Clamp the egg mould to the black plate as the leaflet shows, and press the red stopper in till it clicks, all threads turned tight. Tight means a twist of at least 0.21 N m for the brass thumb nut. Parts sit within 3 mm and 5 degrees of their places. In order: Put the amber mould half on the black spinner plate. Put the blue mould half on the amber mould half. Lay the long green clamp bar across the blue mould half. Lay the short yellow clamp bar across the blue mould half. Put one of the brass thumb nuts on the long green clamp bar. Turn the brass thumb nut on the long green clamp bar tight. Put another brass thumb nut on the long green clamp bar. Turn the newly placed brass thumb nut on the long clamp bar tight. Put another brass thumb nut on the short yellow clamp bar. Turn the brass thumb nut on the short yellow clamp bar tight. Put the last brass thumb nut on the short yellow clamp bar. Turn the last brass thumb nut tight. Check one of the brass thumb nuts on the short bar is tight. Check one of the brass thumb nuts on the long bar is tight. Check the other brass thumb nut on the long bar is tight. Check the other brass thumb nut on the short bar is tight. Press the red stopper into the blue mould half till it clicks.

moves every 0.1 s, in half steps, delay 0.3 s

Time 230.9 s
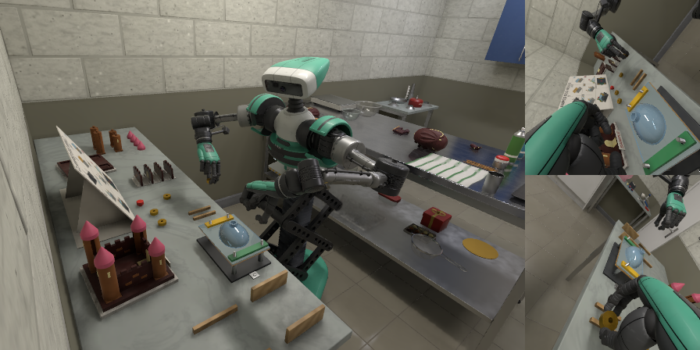C526 R460634508493599488556494417022t515528624i524565625m506566625r490543555l478542551e437610611 L501617422461591489561516422016t517474607i517431608m506456574r490460566l479461560e600593449

R538478483506446499500
R538480483506448499500
R538480483507448500500e516478425
R536482485510450503500
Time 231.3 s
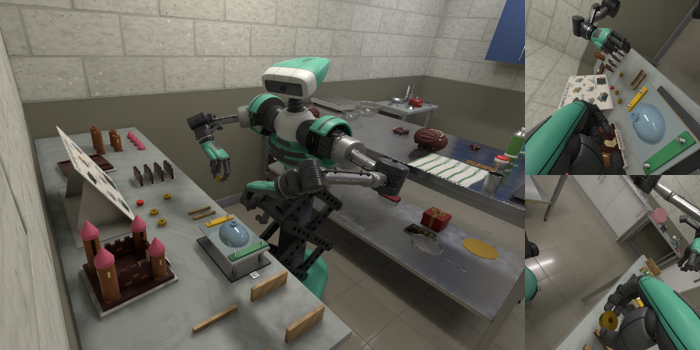C526 R469630504499599488584494446022t515528624i524564625m506566625r490543555l478542551e438610598 L501617422461591489561516422016t517474607i517431608m506456574r490460566l479461560e600594449

R532482487512452504500
R527486488510460503500
R520490490509470504500e522470454
R511494496505484504500t500512497i499495499e511476476
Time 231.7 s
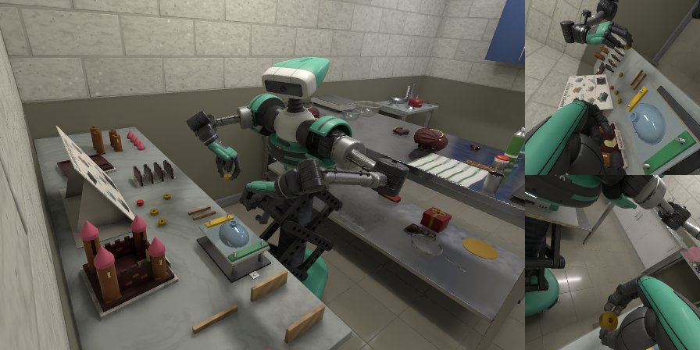C526 R477626501502600494598497482022t515528624i524564625m506566625r490543555l478542551e441606581 L501617422461591489561516422016t517474607i517431608m506456574r490460566l479461560e600594449

Rt500510498i499496499m500494498e503490492
hold
R502498501500500500500
R502500501
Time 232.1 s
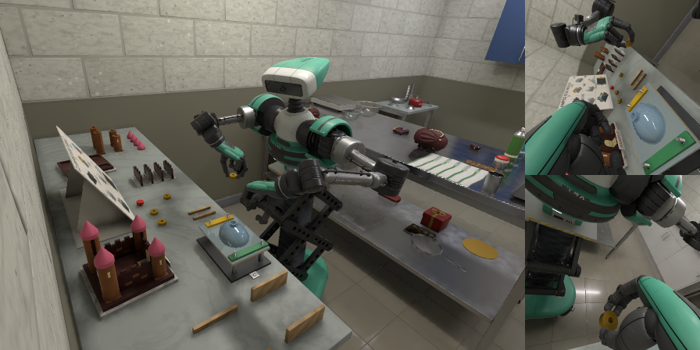C526 R481624499501600500600499506022t515528624i524565625m506566625r490543555l478542551e446601571 L501617422461591489561516422016t517474607i517431608m506456574r490460566l479461560e600594449

B504505505
B511513513
B518523522
B524531530
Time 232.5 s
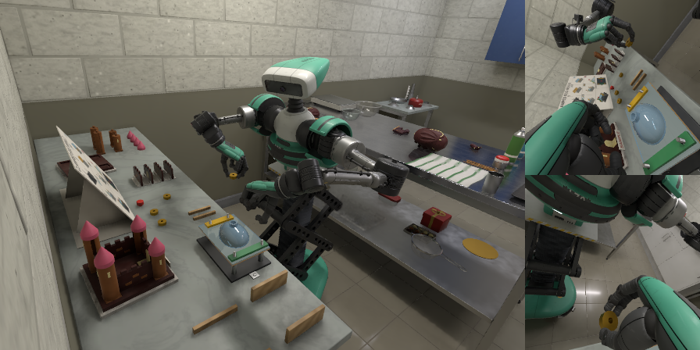C526 R481624499501600500600499506023t515528625i524565625m506566625r490543555l478542551e446601570 L501617422461591489561516422016t517474607i517431608m506456574r490460566l479461560e600594449

B529538536
Rt500512497i499495499 B532542540
Rt501514496m500493497 B533544543
Rt501515495i499494498m500492497 B532544543
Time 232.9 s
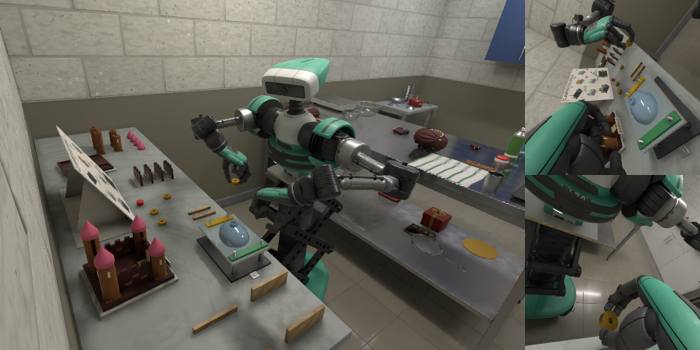C526 R485624484501600500599499512023t515528625i524565625m506566625r490543555l478542551e446601553 L509617409462591486565516426016t517474607i517431608m506456574r490460566l479461560e607594441

B531541540
Ri499493498 B528536535
Rt501509498i499496499m500494498 B523530530
B517522522
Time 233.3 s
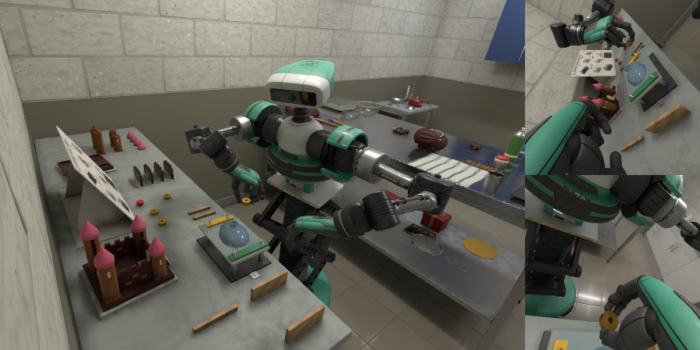C526 R497624452501600501597499524022t515528624i523565625m506566625r490543555l478542551e449601516 L530617380464591482574516435016t517474607i517431608m506456574r490460566l479461560e623594425

B510513513
Rt500510498i500496499
R497496508t501512497i500495499m500493498
Rt501514496m500493497
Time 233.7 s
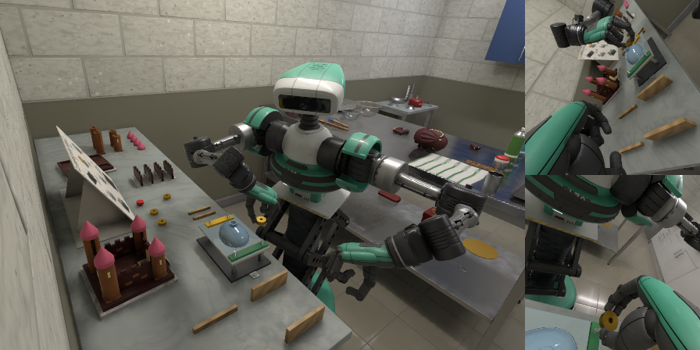C526 R508624429500600501594499533023t515528624i523565625m506566625r490543555l478542551e454601489 L548618361465591479580517442016t517474607i517431608m506456574r490460566l479461560e636594415

Rt501515496i499494498m500492497
hold
Ri499493498
hold
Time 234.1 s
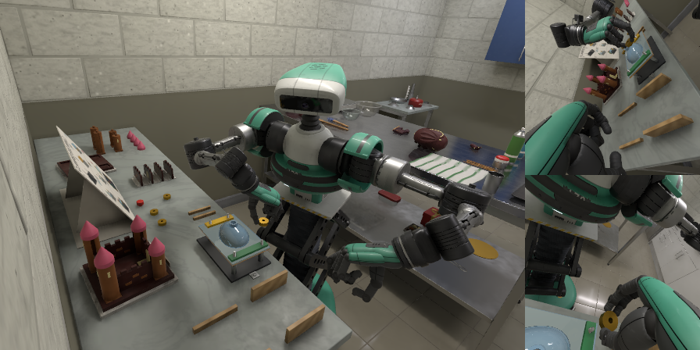C526 R509623429501600500594499534022t515528624i524565625m506566625r490543555l478542551e455601487 L549617361466591478580516442016t517474607i517431608m506456574r490460566l479461560e637594415

hold
hold
hold
R496512502500502500500e491496508
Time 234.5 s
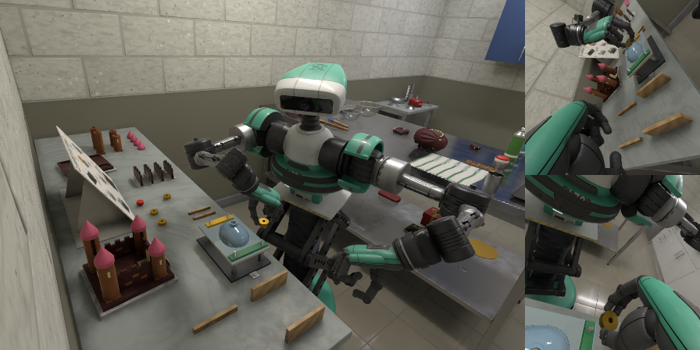C526 R509624428501600501594499534022t515528624i524564625m506566625r490543555l478542551e455601487 L549617360466591478580516443016t517474607i517431608m506456574r490460566l479461560e637594414

R492526504500504500500e484494515
R493534502e488502513
R497534500
R500520500t501512497i499495499m500493497
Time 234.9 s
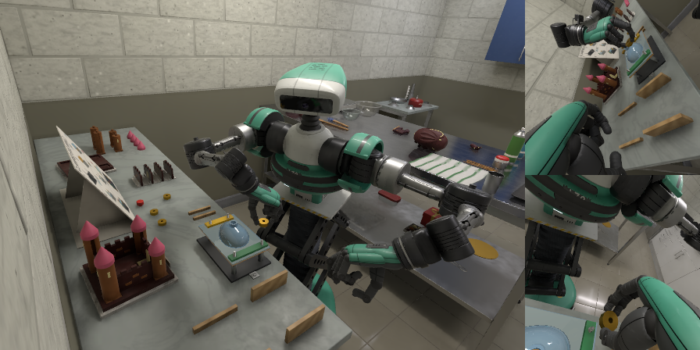C526 R508625429500600501594499533022t515528624i524564625m506566625r490543555l478542551e454601488 L549617360466591478580516442016t517474607i517431608m506456574r490460566l479461560e637594415

R500506500t501510498i499496499m500494498
hold
hold
hold
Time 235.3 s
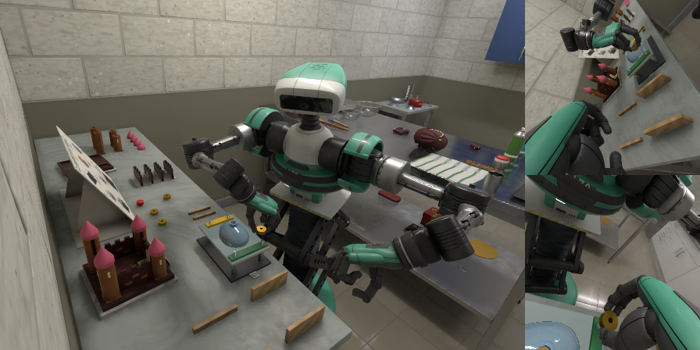C526 R508631429501600501595499532022t515528624i524564625m506566625r490543555l478542551e452602490 L549617361466591478580516442016t517474607i517431608m506456574r490460566l479461560e637593415

hold
R506508492502500501500
R512516487503500502500
R510514490
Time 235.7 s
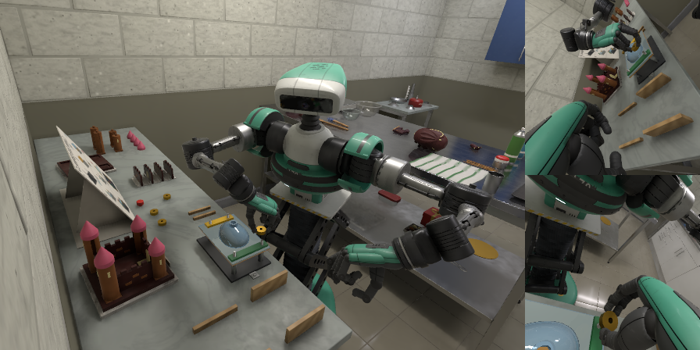C526 R508631429501600501595499532023t515528624i524565625m506566625r490543555l478542551e452602490 L549617361466591478580516442016t517474607i517431608m506456574r490460566l479461560e637593415

hold
hold
hold
hold
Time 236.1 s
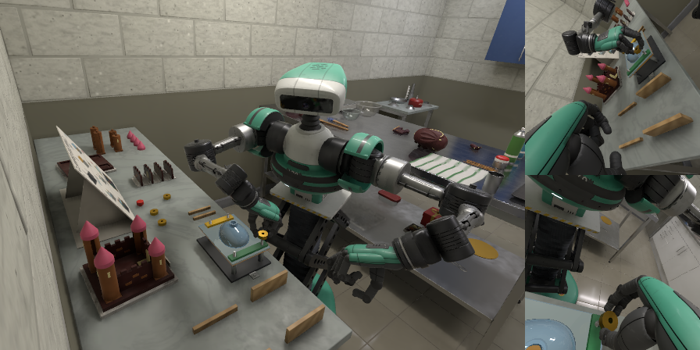C526 R509634427499600502595500532023t515528624i524565625m506566625r490543555l478542551e455602488 L549617360466591478580516442016t517474607i517431608m506456574r490460566l479461560e637593415

R502508501
R502516501
R502518501
R499516502
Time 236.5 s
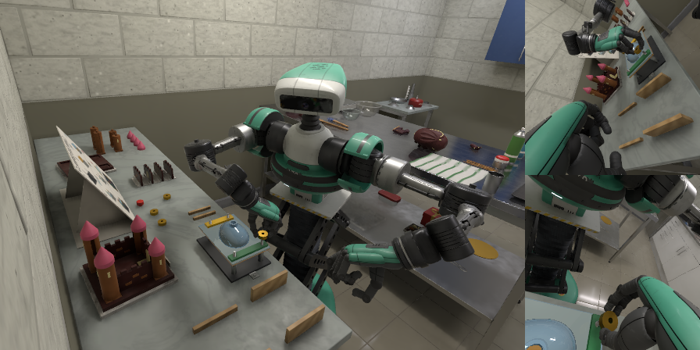C526 R509634427500600502595500532023t515528624i524565625m506566625r490543555l478542551e455603488 L549617361466591478580516442016t517474607i517431608m506456574r490460566l479461560e637593415

R499512502
R499514502t501512497m500493498
R499518502t502514496i499495499m500493497
R499518502t502516496m500492497
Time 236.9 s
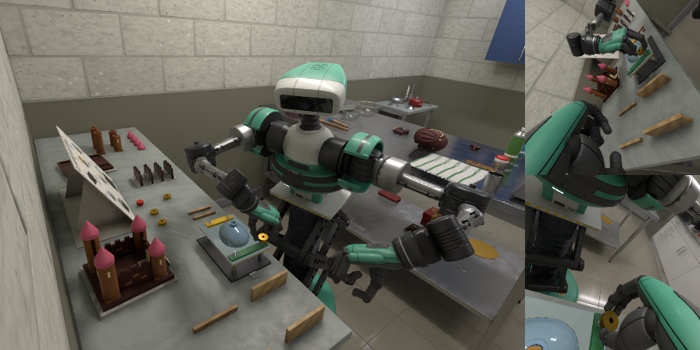C526 R509637427500600502595500532022t514528624i524564625m506566625r490543555l478542551e454604488 L549617361466591478580516442016t517474607i517431608m506456574r490460566l479461560e637593415

R498514503
hold
hold
R500502503496500499500
